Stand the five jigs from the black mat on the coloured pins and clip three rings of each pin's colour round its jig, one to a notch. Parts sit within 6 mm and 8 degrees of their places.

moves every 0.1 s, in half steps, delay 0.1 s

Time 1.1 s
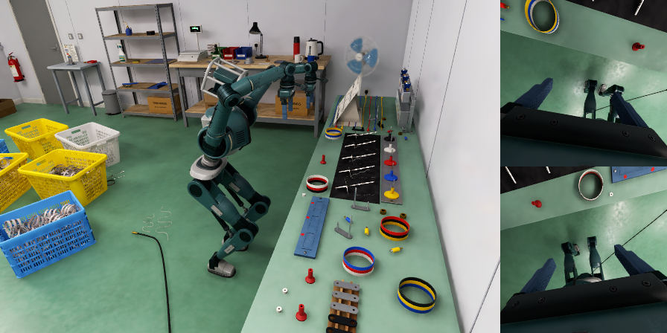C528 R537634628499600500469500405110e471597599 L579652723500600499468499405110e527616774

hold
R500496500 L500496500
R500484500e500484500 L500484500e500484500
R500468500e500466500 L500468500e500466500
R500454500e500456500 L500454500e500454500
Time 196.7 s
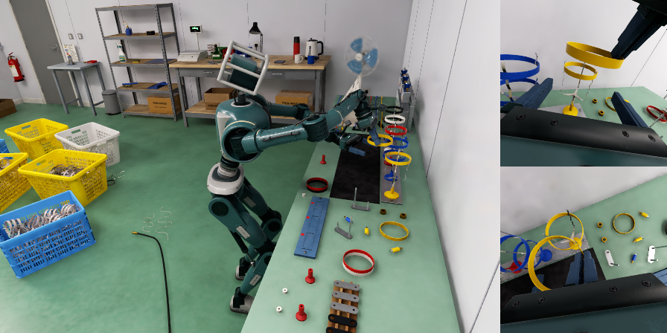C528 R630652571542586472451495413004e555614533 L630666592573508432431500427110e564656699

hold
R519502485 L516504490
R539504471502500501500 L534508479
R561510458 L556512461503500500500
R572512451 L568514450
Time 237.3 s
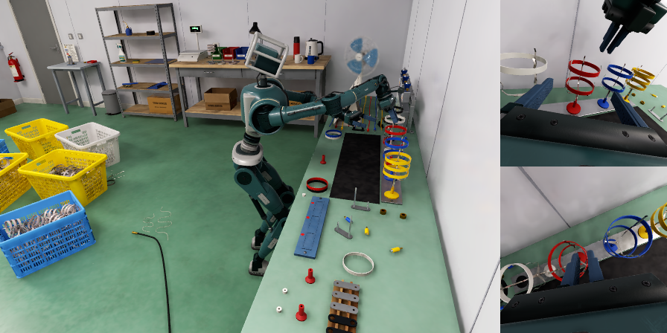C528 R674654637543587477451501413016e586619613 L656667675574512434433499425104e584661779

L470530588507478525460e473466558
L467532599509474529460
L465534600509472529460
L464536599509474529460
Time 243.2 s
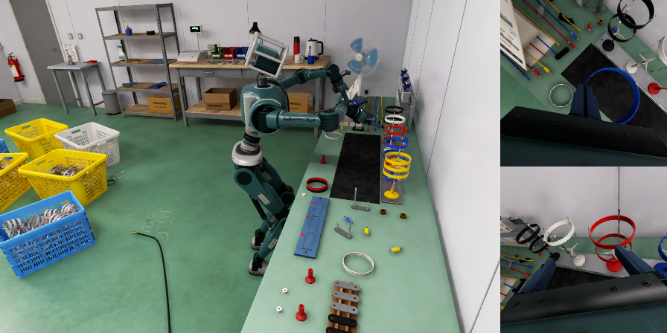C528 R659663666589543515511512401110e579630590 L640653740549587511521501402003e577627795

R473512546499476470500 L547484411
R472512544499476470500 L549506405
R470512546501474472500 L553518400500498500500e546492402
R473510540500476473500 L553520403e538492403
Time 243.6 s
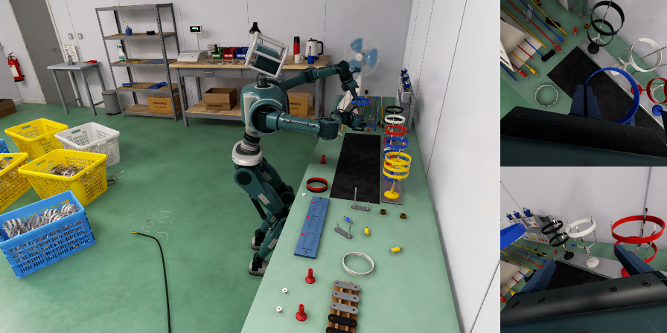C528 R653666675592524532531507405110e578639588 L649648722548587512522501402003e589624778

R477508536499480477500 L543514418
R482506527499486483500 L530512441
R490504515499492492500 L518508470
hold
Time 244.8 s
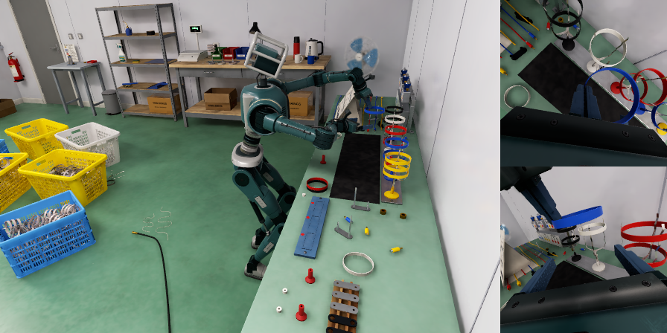C528 R647668672591509540541500409110e571648581 L659651692548587509517501401003e599623751

B498479430
B498480429
B498481433
B498484443
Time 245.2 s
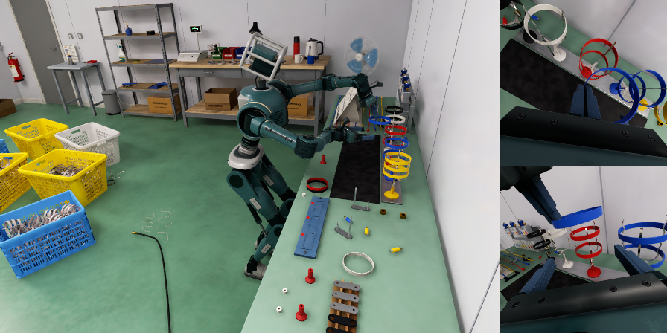C528 R639668636597509522522500402110e547648562 L655651653549587500497501400003e608623722

B499487456
R502500501 B500492472
L502500501500500500500 B500497489
hold
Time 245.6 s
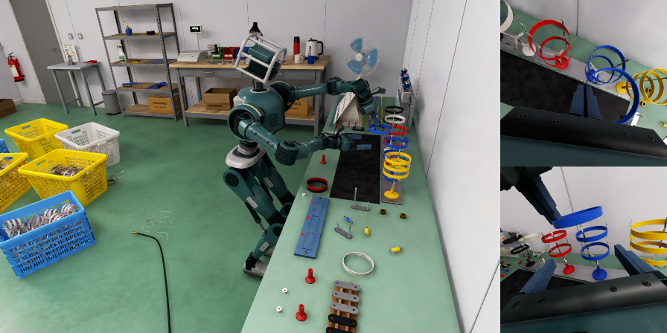C528 R630668614599509509509500400110e529648552 L648651628549587494485502401003e611623703

hold
hold
hold
R515502498 L523502499
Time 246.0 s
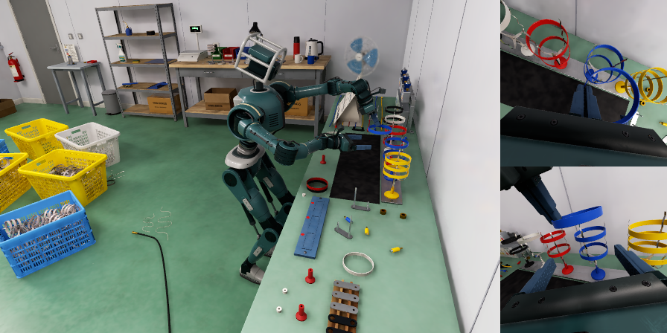C528 R630668613599509508508500400110e528648552 L648651627549587493484501401003e611623702

R537504495 L548502494503500500500
R562508490 L573506490504498498500
R579512489e536502529 L586506487504498498500
R586510490500498500500e542502537 L577508491503500497500
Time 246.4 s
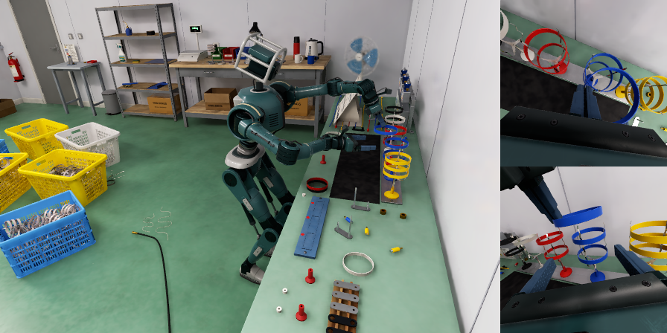C528 R637669611599509508508500400110e531649554 L657652626549587495484503401003e610623698

R587506494e545502542 L556508493503500497500
R584504499e544506547 L532512496
R580502503e547502552 L513514498
R573500505e540506551 L503510500
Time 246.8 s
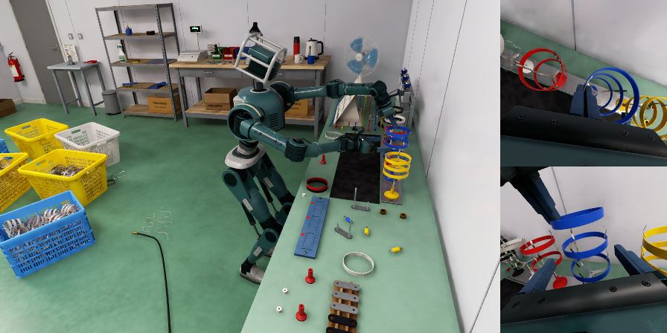C528 R655671610599509509509500400110e541649563 L669654624550587497485505401003e607623690

R563500507e540504551 L500508500
R546500506e527502539
R531498504
hold
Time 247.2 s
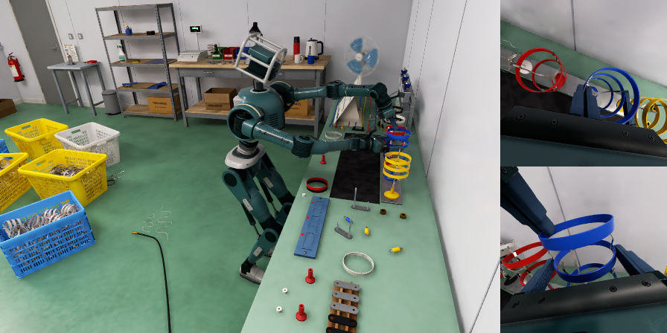C528 R668671611599509509509500400110e548650573 L670656624550587497485505401003e608624691

hold
R500500500
R500500500500500500490
hold
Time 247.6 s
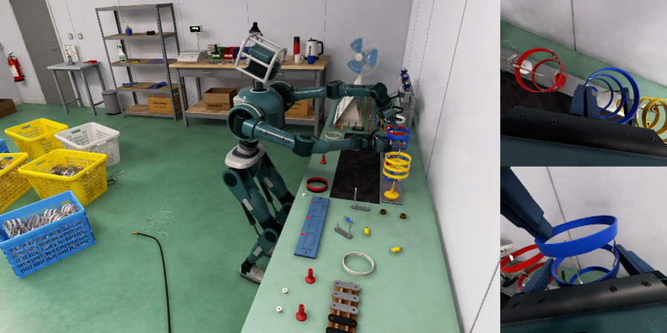C528 R670671611599509509509500400110e549650574 L669656624550587497485505401003e608624691

R500500500
hold
R500506500
R500514500500500500493
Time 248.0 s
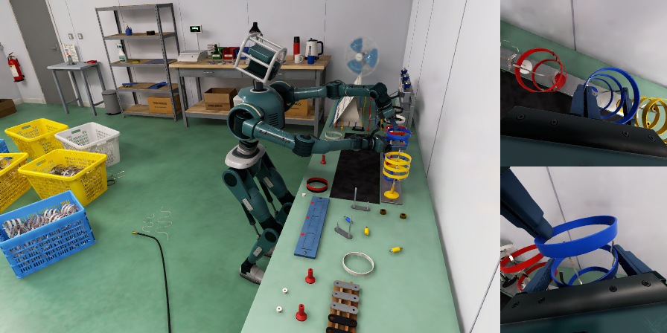C528 R670671611599509509509500400106e549650574 L669656624550587497485505401003e608624691

R500520500500500500504
R500522500
R502516501
hold
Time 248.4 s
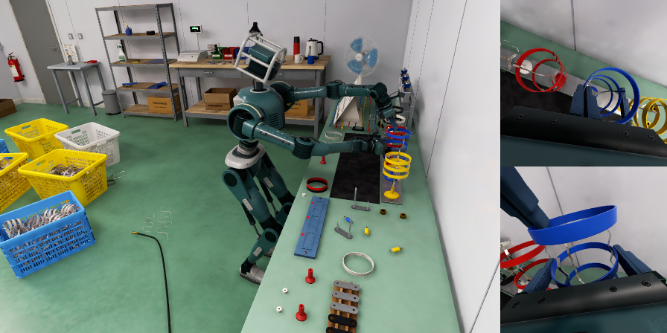C528 R670675611599509509509500400106e549653575 L669656624550587497485505401003e608624691

R500502500
hold
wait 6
R501500498 L500504500
R501500496 L500508500
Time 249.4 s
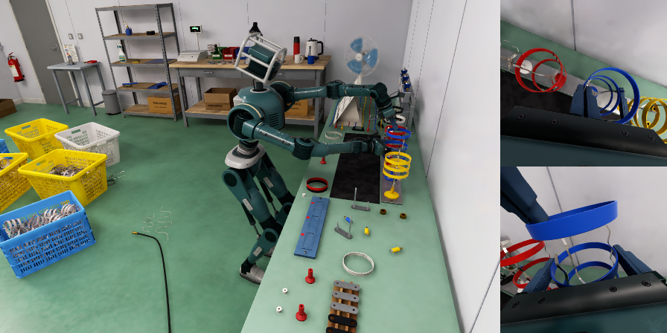C528 R670675611599509509509500400106e549654576 L669656624550587497485505401003e608624691

R501500496 L500514500
R501500496 L500518500
L500522500
L500524500
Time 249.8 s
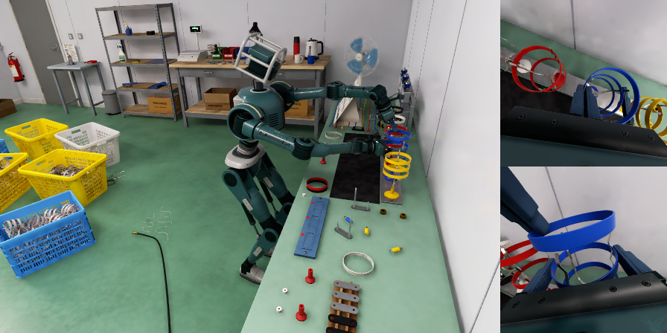C528 R670675610599509509509500400106e549654575 L669659624550587497485505401003e608626691

L500526500
L498526499
L500526500
L500526500
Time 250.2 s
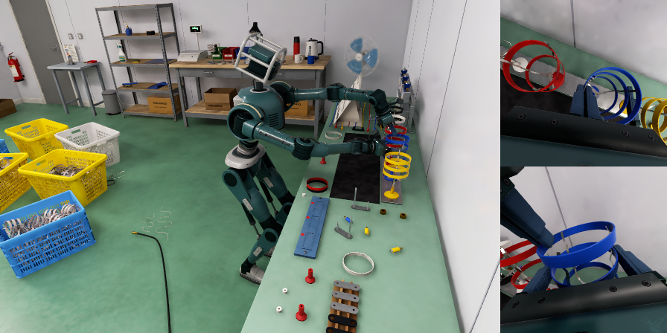C528 R670675610599509509509500400106e549654575 L669664624550587497485505401003e609628692

R502504501 L500520500
R502506501 L500514500
R500512500 L500508500
R498516499
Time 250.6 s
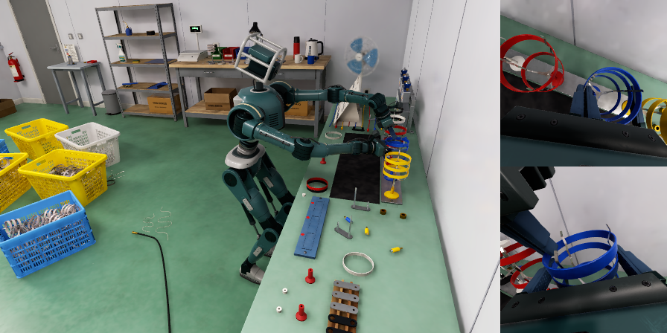C528 R670676610599509509509500400106e549655576 L669668624550587497485505401003e609631692

R500516500
R501508498
R500504500
hold
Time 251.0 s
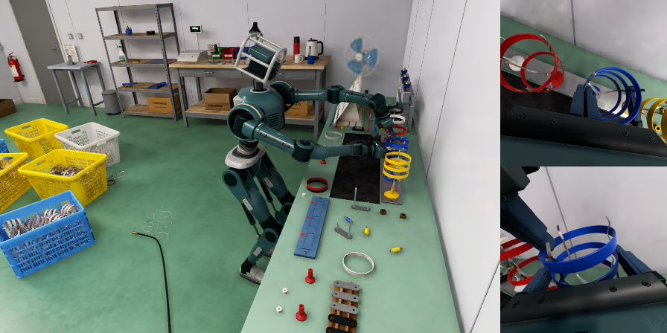C528 R670679610599509509509500400106e549657577 L669668624550587497485505401003e609631692

hold
hold
R500500500500500500510 L500498500500500500512
hold
hold
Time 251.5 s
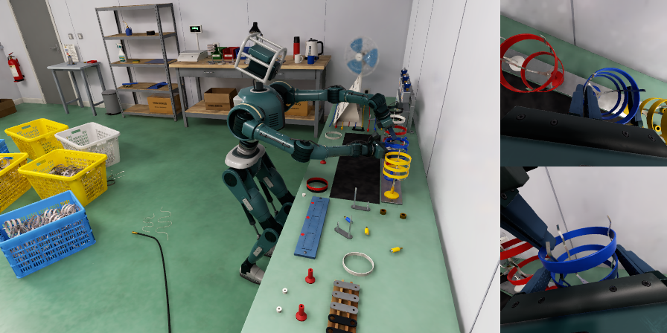C528 R670679610599509509509500400110e548658577 L669668624550587497485506401009e609631692

hold
R491500498 L500494500
R476500497 L500478500
R451500495e473490455 L500456500
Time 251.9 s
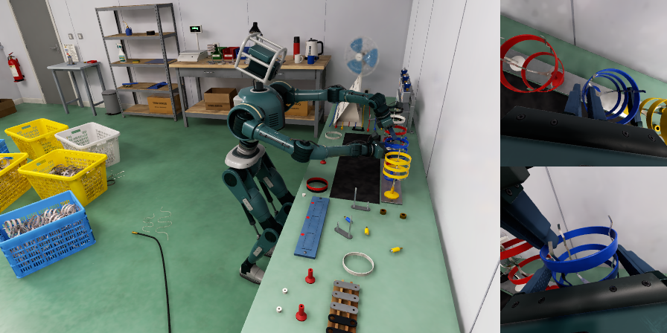C528 R669679610599509509509500400110e548658576 L670667624550587497485505401015e609631692

R426496493e461486439 L498438499
R413488490e449486431 L500434500
R407478490e446482434 L500446500
R407470490e443478437 L502466501
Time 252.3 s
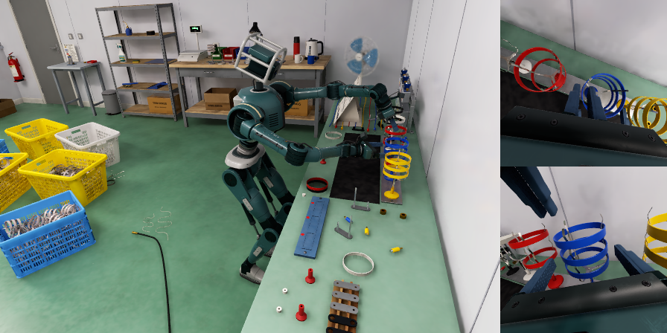C528 R654677609599509509509500400110e540655565 L669655624550587497485505401015e608625691

R409462492e445472444
R422460492e452474455
R441468494e464476468
R466480497 L500500500
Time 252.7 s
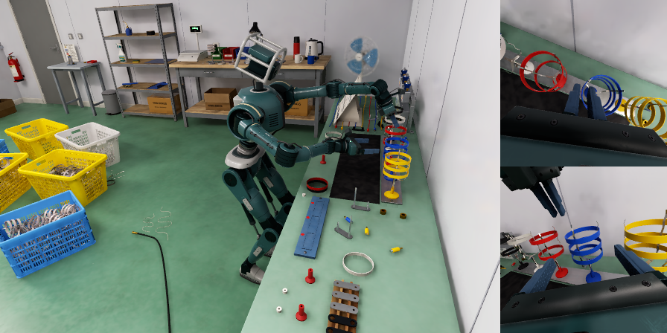C528 R636670607599509509509500400110e529650553 L669652624550587497485505401015e607623690

hold
R497496500
hold
hold
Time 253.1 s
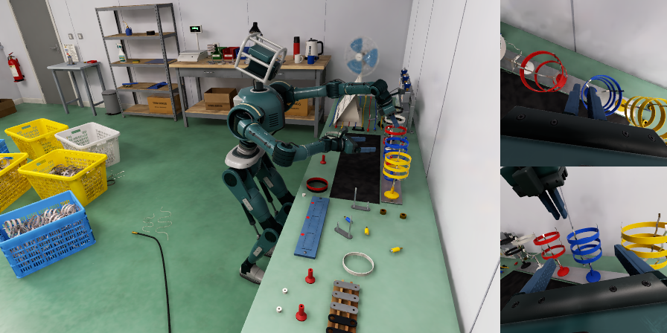C528 R633668607599509509509500400110e526648550 L669652624550587497485505401015e607623690

hold
R486510495499500507460
R467520489498498517460
R445530481496498526460
R429540475495498533460
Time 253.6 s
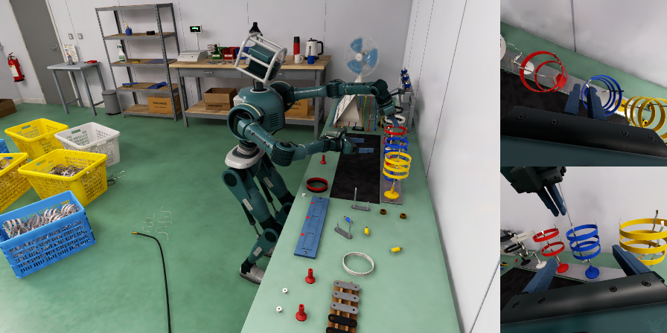C528 R630670606599514510510500400099e524646549 L669652624550587497485505401015e607623690

R419546471494496537460e451442471
R419546471493496539460 Le499494502
R417546470494496540460
R416544471495496539460
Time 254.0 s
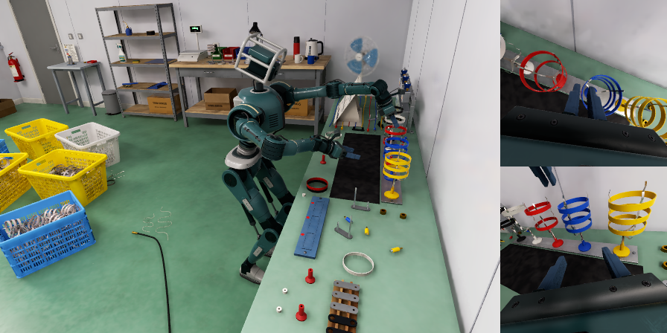C528 R614679600592538511512498401063e514635543 L669652624550587497485505401015e607623690

R416546471495496539468
R416546471493496539500
R414544470493496539500
R414542470494496540500e451484492
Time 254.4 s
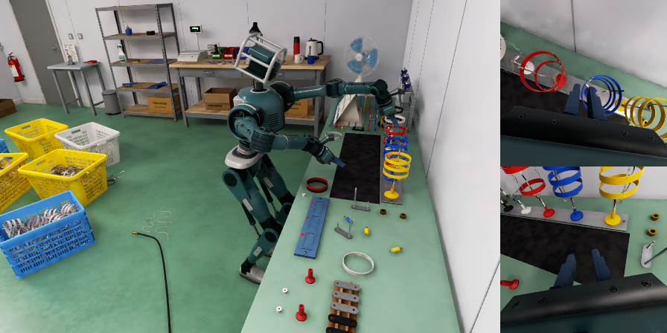C528 R596688595578562511515499401027e504626540 L669652624550587497485505401015e607622690

R414542470494496540500e448512489
R415542473494496537500e450518491
R432534478495498530500e461516493
R452524485497498521500e476514497
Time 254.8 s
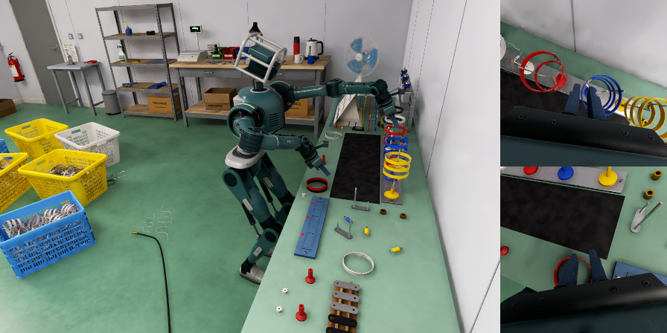C528 R578696589558581510518500402022e493626538 L669652624550587497485505401015e607622690

R475514492498498511500e484510497
R490506496499500504500
R498500499
hold
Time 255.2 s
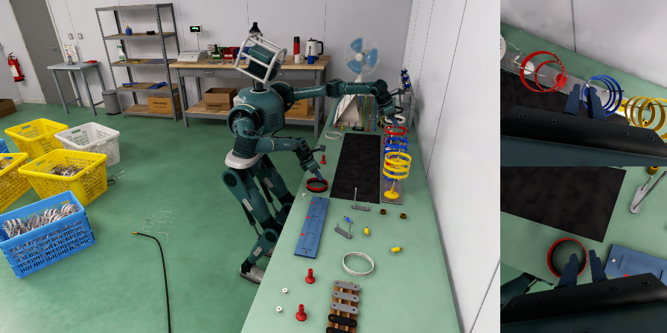C528 R572700587550586510519500402022e489628538 L669652624550587497485505401015e607622690

R501500498499500502500
hold
hold
hold
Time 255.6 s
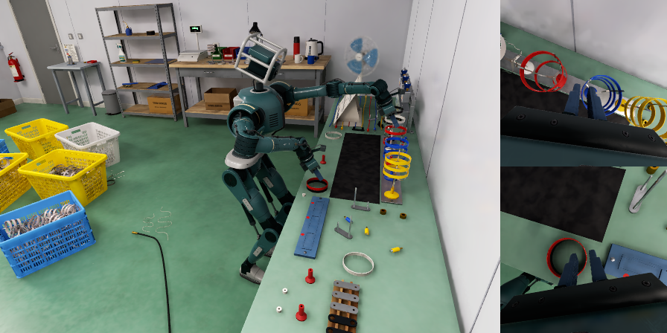C528 R572700587549587509519500402022e489628538 L669652624550587497485505401015e607622690

R502514501
R503528500501500498500
R506544500
R507550501
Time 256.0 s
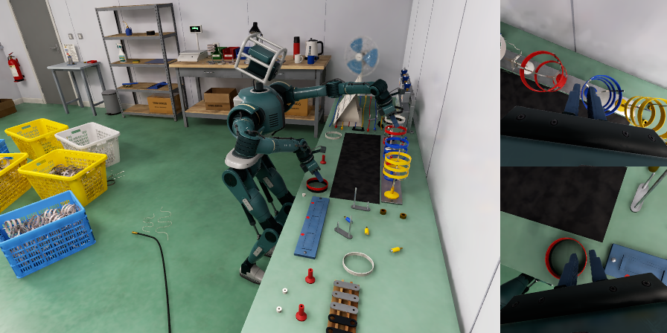C528 R572702587549587509519500402022e490629538 L669652624550587497485505401015e607622690

R509550502
R509542502500502500500
R507530501
R504518501
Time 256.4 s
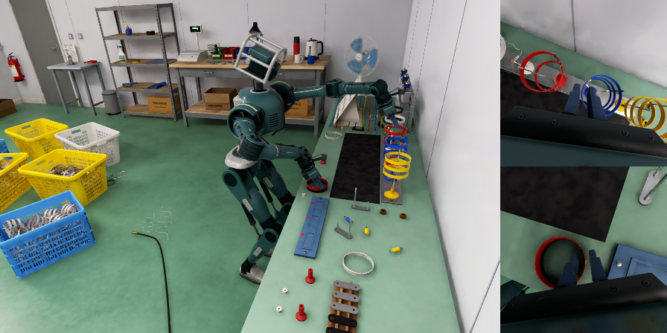C528 R574712587549586509519500402022e494634538 L669652624550587497485505401015e607622690

R503508500
hold
hold
R500500500500500500478
